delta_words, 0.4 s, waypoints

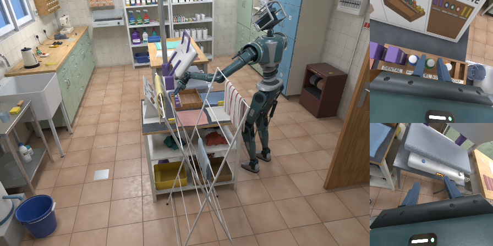R 469 908 2652, -81 58 9, -32 -58 75, 60. L -134 1035 2201, -61 79 -9, -17 -2 98, 28. Base. Camera 1134, -2 52 85, 100 4 0

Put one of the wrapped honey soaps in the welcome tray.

R right 0 L right 30 up 36 away 1 tipaway 0 B500500500
